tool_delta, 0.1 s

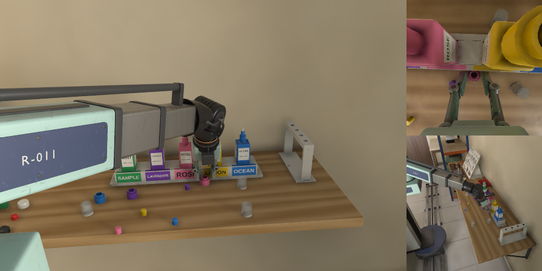R -10 495 849, -5 94 34, 99 0 14, 34. Camera 530, -1 40 92, 100 3 0

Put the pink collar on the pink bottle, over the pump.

R496500511
